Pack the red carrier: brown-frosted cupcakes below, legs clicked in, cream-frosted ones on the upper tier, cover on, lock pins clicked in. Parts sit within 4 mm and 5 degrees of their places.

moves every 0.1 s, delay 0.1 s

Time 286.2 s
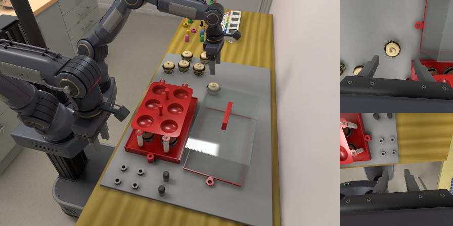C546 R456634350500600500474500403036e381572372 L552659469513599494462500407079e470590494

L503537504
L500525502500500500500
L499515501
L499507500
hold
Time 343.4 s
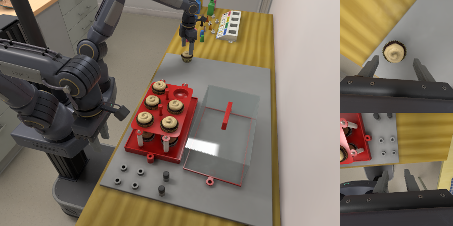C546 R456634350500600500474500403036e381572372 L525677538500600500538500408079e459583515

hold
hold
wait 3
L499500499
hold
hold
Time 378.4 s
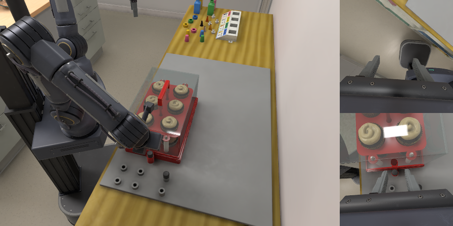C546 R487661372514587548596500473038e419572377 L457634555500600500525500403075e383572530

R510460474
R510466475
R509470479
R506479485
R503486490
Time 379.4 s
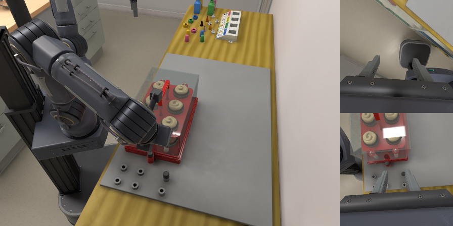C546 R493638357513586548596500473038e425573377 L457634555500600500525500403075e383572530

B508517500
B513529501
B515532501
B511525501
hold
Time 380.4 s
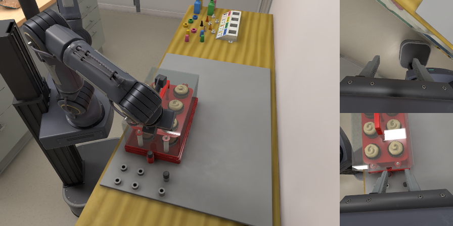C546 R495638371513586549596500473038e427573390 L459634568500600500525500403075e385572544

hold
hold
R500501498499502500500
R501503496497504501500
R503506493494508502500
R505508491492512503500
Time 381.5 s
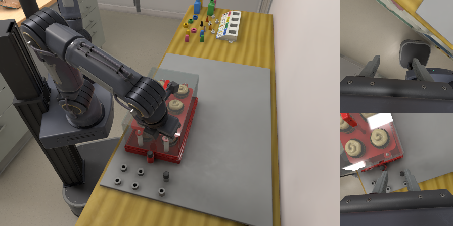C546 R499645364516595527585500448038e426573391 L459634569500600500525500403075e385572544

R503511490491516507500
R501511492491516507500
R500511493492515508500
R500511494492515509500
R500512494492516509504
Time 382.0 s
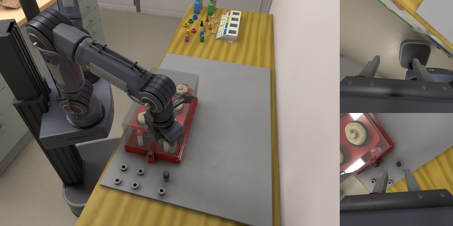C546 R501651360508599507567500426038e429573391 L459634569500600500525500403075e385572544

R498511495493516509500
R498512496494515510500
R498512496495515510500
R497513496495516511500
R497513498496515511500
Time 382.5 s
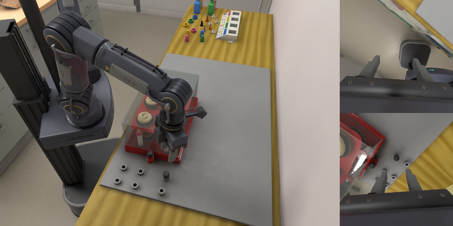C546 R501657357490599495543500410042e439576392 L459634569500600500525500403075e385572544

R497513498496515511500
R497514498497516511500
R497514499498516511500
R497517500498515511500
R496520500499513510500
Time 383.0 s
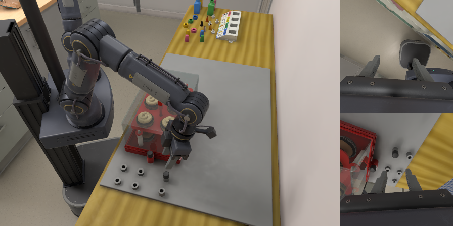C546 R500665356468595495516500401042e454581393 L459634569500600500525500403075e385572544

R497525500500510508500
R499527500500507505500
R499523500
R499516500
R498507500
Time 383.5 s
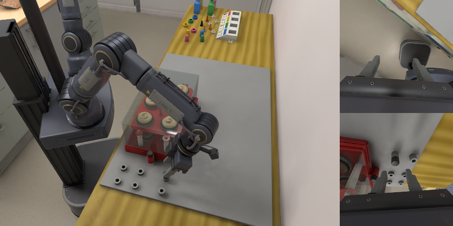C546 R500677356456590500499500400042e465590392 L459634568500600500525500403075e384572544

R499502501
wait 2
R499499500
hold
R499501500
R499505500
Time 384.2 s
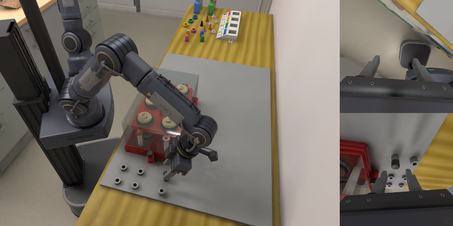C546 R499679356456590500499500400042e466590392 L459634569500600500525500403075e385572544

R498511501
R498515501
R499514500
R499510500
R499505500
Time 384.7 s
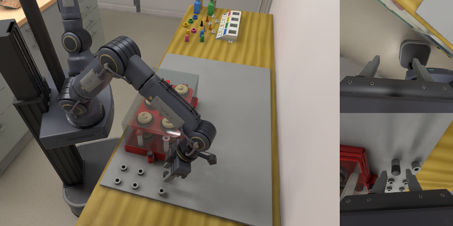C546 R499685356456590500500500400042e468592392 L459634569500600500525500403075e385572544

R499502500
hold
hold
R499499501500500500460
R499499501500500500460
R499499500500500500460
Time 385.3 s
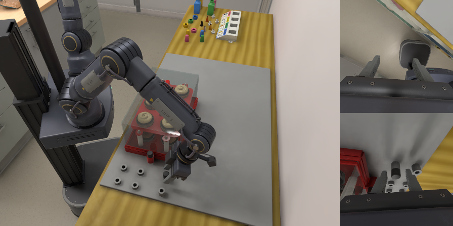C546 R499687356456590500499500400042e469593392 L459634569500600500525500403075e385572544

hold
hold
R499499500500500500472
hold
hold
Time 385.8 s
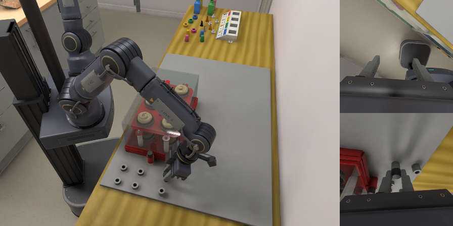C546 R499687356456590500499500400020e469593391 L459634569500600500525500403075e385572544

R499496501
R499489501
R499476500
R499461500
R499450500
R499445500500499500500
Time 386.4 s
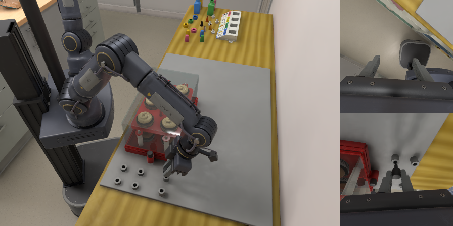C546 R499677356456590500499500400020e465589392 L459634568500600500525500403075e384572544

R498442500500498500500
R498441500500495500500
R499444501500494501500
R501446504500493501500
R504456512500492500500
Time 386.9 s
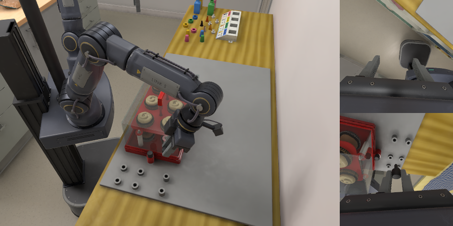C546 R499648356457590498505500400020e456583394 L459634569500600500525500403075e385572544

R509474525500490500500
R514487538500487500500
R516496547500486501500
R516499552500485500500
R515500554500484500500
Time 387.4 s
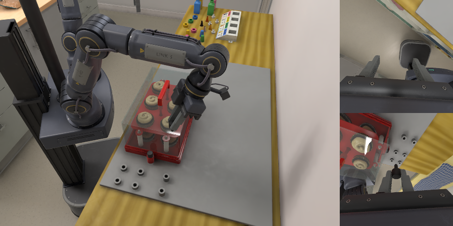C546 R505635371458590489525500403020e455580399 L459634569500600500525500403075e385572544

R513499554500484500500
R511500555501484500500
R509500555501484500500
R507500556500484500500e504499523
R504499555500485500500
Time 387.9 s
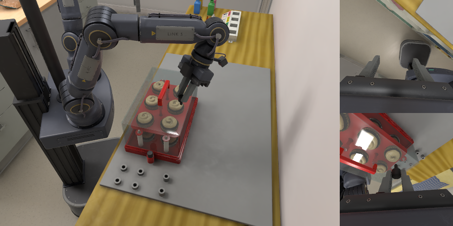C546 R512635400463590477552500415020e456579408 L459634569500600500525500403075e384572544

R503499557501484500500
R501500555501484500500
R499500555500484500500
R496500556500485500500
R494499557500484500500
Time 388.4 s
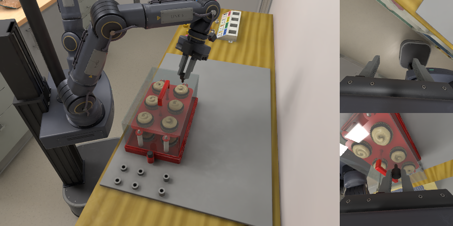C546 R514635429471590467575500433020e458579420 L459634569500600500525500403075e384572544

R492499554501484500500
R491499553501485500500
R491505546500487500500
R492514537500488500500
R494528523501490500500
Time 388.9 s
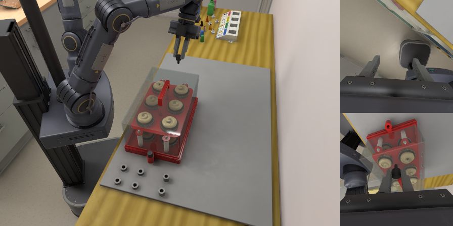C546 R511635456480590461589500455020e459581434 L459634569500600500525500403075e384572544

R497543510501492500500
R499554502500494500500
R500557499500494500500
R500554499501495499500
R500547499501497499500
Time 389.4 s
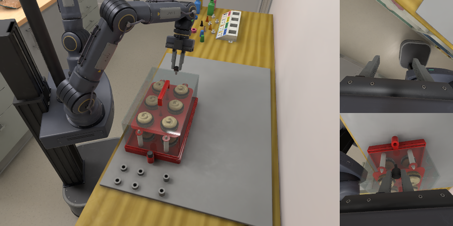C546 R509658465486589457596500470020e462584438 L459634569500600500525500403075e384572544

R499536499
R499524499
R499513499
hold
hold
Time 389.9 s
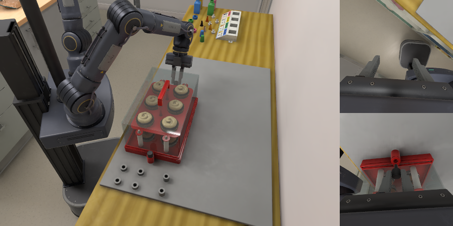C546 R509676465488590458596500473020e466588441 L459634569500600500525500403075e384572544

hold
hold
R500499499
hold
R500499498
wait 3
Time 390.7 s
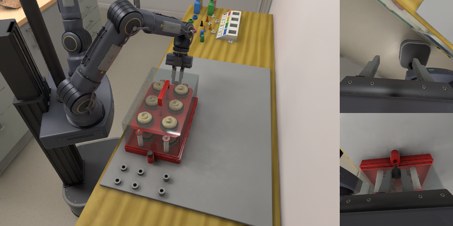C546 R509676464488590458596500473020e466588440 L459634569500600500525500403075e384572544

R499501500500499500500
R498503500500499501500
R498504500499500501500
R499505500499500501500
R499505500499500501500
R499505499
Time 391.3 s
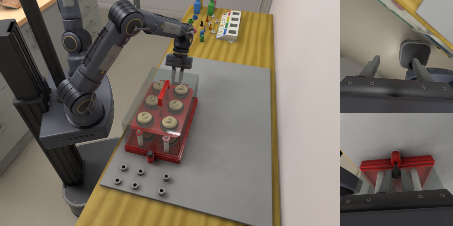C546 R509677465487589457596501474020e467589442 L459634569500600500525500403075e384572544

R499505499
R499505499
R499505499
R499505499
R499505499
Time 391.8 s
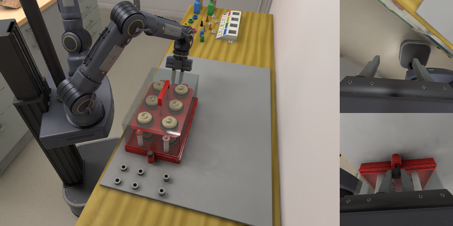C546 R509680465487589456596501474020e468590443 L459634569500600500525500403075e384572544

R499507499
R499508499
R499507499
R499507499
R499508499
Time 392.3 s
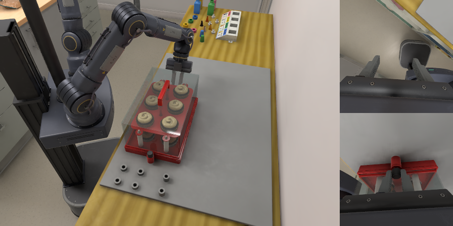C546 R509683465487589456596501474020e468591443 L459634569500600500525500403075e384572544

R498510498
R498511498
R498510497
R498512497
R498514497
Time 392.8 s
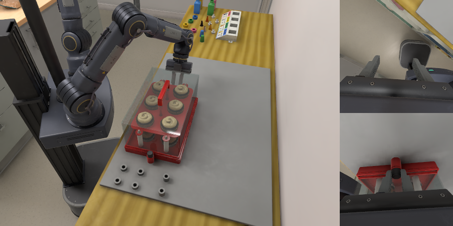C546 R509684465487589456596500474020e469591444 L459634569500600500525500403075e385572544

R500500499500500500500
R499499499501500500500
hold
R499499499
hold
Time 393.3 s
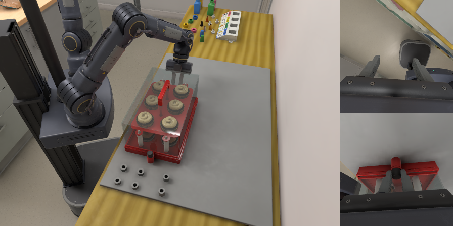C546 R509684465487589456596501474020e468591443 L459634569500600500525500403075e385572544

hold
R499499499501500501518
hold
hold
hold
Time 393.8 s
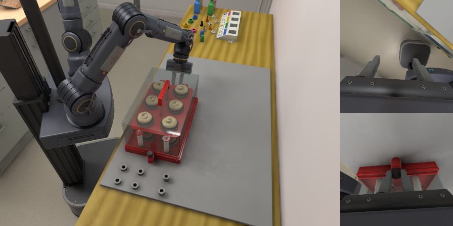C546 R509684465487589456596501474020e469591443 L459634569500600500525500403075e384572544

R499500499
hold
R499500499
R499496499
R499490499
R499478500
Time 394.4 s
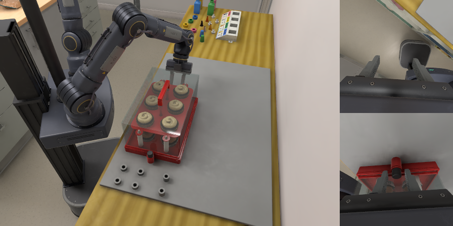C546 R509684464487589456596502474038e469591443 L459634569500600500525500403075e384572544

R498467501500500500540
R495460507500500500540
R492457513500500500540
R491462517500500500540
R490469518500500500540
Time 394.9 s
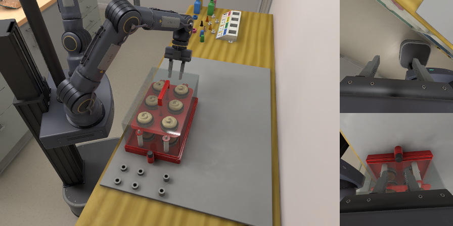C546 R507667468487589457597502474038e464586441 L459634569500600500525500403075e384572544

R491480514500501500540
R494487509500500500540
R497493504500500500534
hold
hold
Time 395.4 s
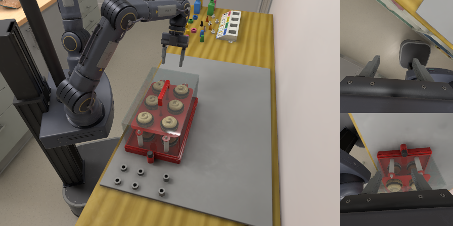C546 R504656474487589457596501474075e461585443 L459634569500600500525500403075e384572544

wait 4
R499500499
hold
R499500498
hold
hold
hold
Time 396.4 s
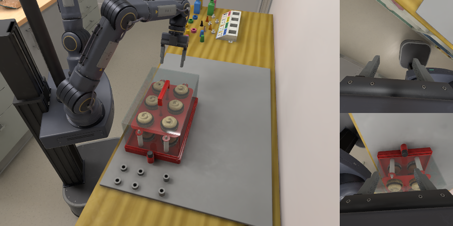C546 R504657474487589457596501473081e461585443 L459634569500600500525500403075e384572544

hold
hold
hold
hold
hold
